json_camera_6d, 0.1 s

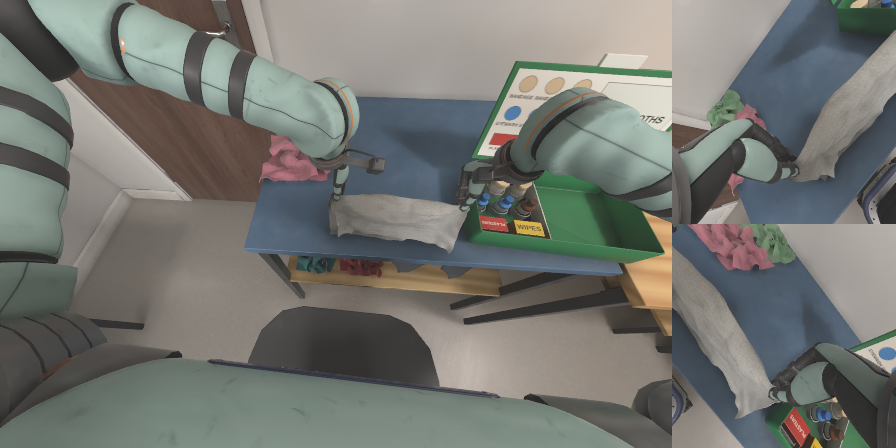R 250 -40 441, 2 72 69, -2 -69 72, 0, tips 13 34 105, 18 43 106, 3 39 104. L 3 -62 460, -5 73 69, -19 67 -72, 0, tips 13 -33 105, 18 -42 106, 7 -42 106. Base. Head 6 54. Camera 1340, -1 -47 -88
{"right": {"position": [0.250, -0.040, 0.441], "rotation": [-1.000, 0.025, -0.001, -0.018, -0.689, 0.725], "gripper": 0.000, "thumb": [0.013, 0.034, 0.105], "index": [0.018, 0.043, 0.106], "middle": [0.003, 0.039, 0.104]}, "left": {"position": [0.003, -0.062, 0.460], "rotation": [0.981, 0.168, -0.101, -0.189, 0.668, -0.720], "gripper": 0.000, "thumb": [0.013, -0.033, 0.105], "index": [0.018, -0.042, 0.106], "middle": [0.007, -0.042, 0.106]}, "base": [0.000, 0.000, 0.000], "head": [0.101, 0.949]}

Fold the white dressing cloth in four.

{"right": {"position": [0.253, -0.055, 0.458], "rotation": [-1.000, 0.024, 0.000, -0.017, -0.707, 0.707], "gripper": 0.000, "thumb": [0.017, 0.063, 0.090], "index": [0.016, 0.023, 0.096], "middle": [0.004, 0.032, 0.100]}, "left": {"position": [0.005, -0.078, 0.476], "rotation": [0.981, 0.166, -0.104, -0.191, 0.687, -0.701], "gripper": 0.000, "thumb": [0.016, -0.063, 0.090], "index": [0.015, -0.023, 0.095], "middle": [0.004, -0.032, 0.100]}, "base": [0.000, 0.000, 0.000], "head": [0.101, 0.949]}
